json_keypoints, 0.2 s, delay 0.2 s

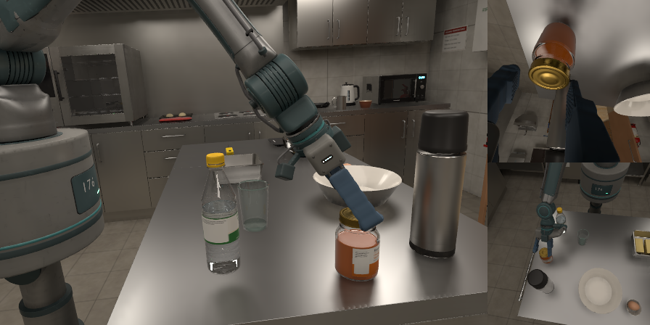R 721 -278 117, 55 1 -83, 11 99 8, 72. Camera 480 -783 338, 9 96 -25, 99 -11 -6
{"arm": {"points": [654.3, -279.7, 217.2, 715.8, -324.0, 113.4, 725.6, -232.8, 121.1]}}

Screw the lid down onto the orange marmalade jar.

{"arm": {"points": [656.3, -274.5, 233.1, 718.5, -317.0, 130.0, 711.1, -230.3, 126.7]}}
